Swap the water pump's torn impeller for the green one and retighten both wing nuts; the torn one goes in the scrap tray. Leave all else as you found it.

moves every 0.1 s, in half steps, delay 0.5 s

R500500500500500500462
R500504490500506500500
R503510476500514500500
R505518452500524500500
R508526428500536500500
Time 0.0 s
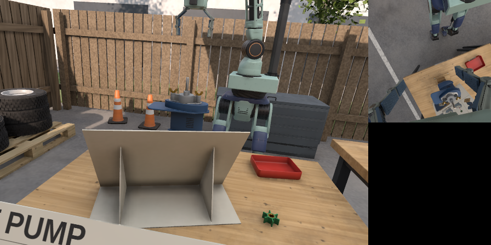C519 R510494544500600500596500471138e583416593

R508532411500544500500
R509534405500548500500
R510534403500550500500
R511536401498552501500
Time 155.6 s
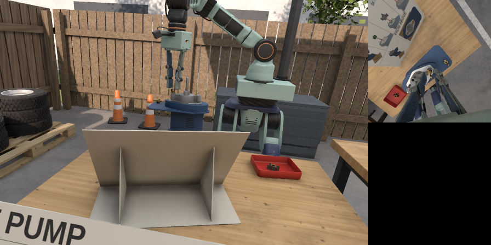C519 R493539469500600500417500555025e520459552

hold
R500500500
hold
hold
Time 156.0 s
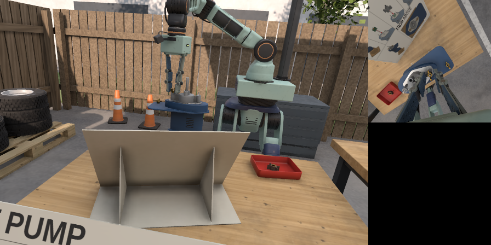C519 R493542469500600500413500549025e519460552

hold
R500500500500508500500
R500500500500550500500
R500502500499594498500e514476492
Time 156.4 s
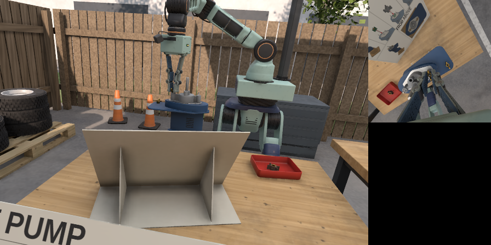C519 R493542469500600500413500549012e519460552

R500502500499614498500
R500502500500618500500e520470486
R502502499500622500500
R502502499500622500500
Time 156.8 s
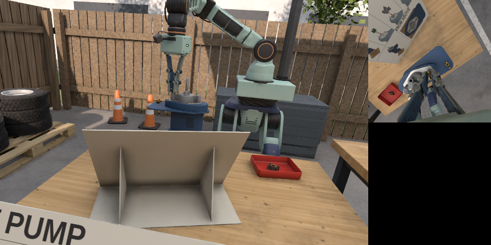C519 R493542469499600500422500562012e520459551

R502502499502620499500e523470481
R500502500502620499500
R500502500500618500500
R503502500500622500500e525474480
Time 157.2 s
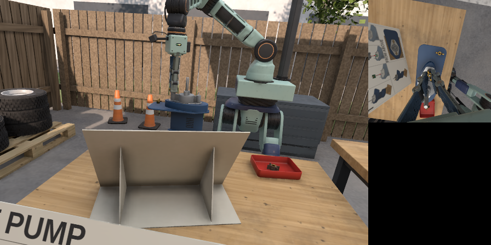C519 R493542469500600499498501600012e525452549

R502502499500620500500
R502502499500618500500
R500502500502620499500
R500502500502622499500e523482477
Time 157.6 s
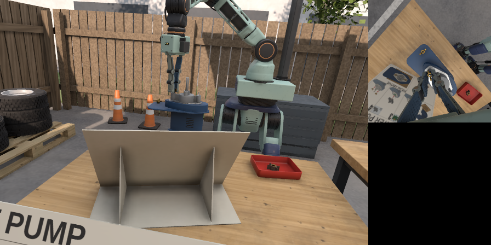C519 R493542469500600500569500573012e529447545

R501502502500620500500
R501502502500620500500
R501502502500620500500
R501502502500618500500e519490479
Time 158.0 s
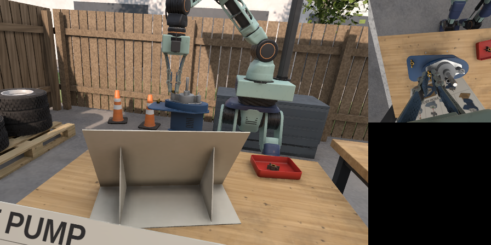C519 R493542469500600500598500481012e536440539

R501502502500618500500
R501504502500620500500
R501504502500620500500
R501504502502620499500e517494478
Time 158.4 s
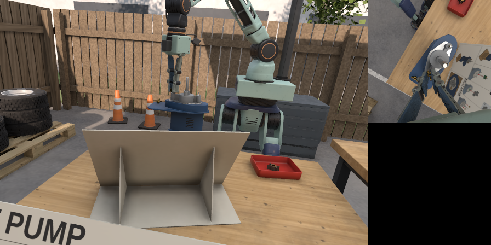C519 R493542469500600500555500417012e540437535

R501504502502620499500
R501504502500620500500
R501504502500620500500
R501504502502620499500e515498480
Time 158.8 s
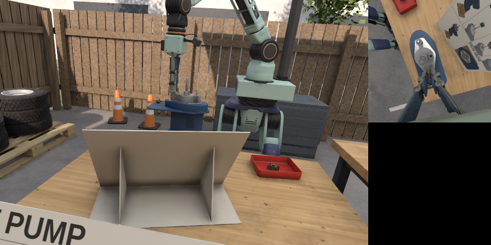C519 R493542469499600499460499409011e546434528

R501504502502620499500
R501504502502610499500
R501504502502570499500
hold
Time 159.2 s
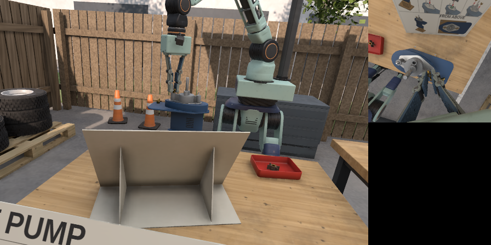C519 R493542469499600499407499464012e549433525

R501504502502504499500
hold
hold
R501504502500498500513
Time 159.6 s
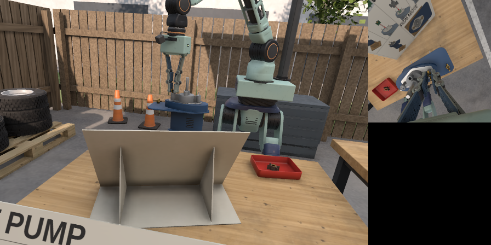C519 R493542469500600499411500545011e553432520

hold
hold
R500500500
R500496500502496499500
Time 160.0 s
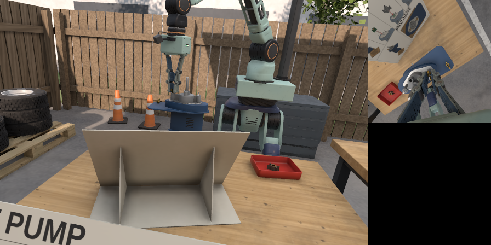C519 R493542469500600500413500550011e554432519

R500484500500484500500
R500474500500466500500
R500476500500440500500e494494519
R500486500500418500500e488498521
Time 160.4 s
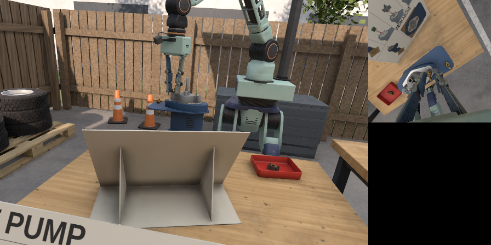C519 R493542469500600500413500549025e554432519

R500494500500406500500e487502519
R500498500500402500500
R500500500500400500500
R500500500500400500500
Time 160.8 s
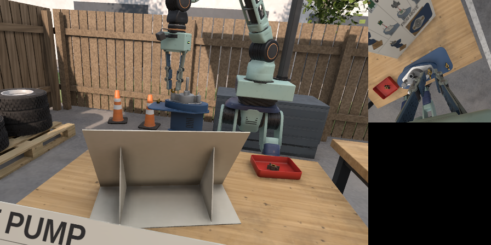C519 R493538469500600500405500532025e554431520

R500500500500402500500e482506520
R500500500500402500500
R498500501500400500500
R500500500500398500500
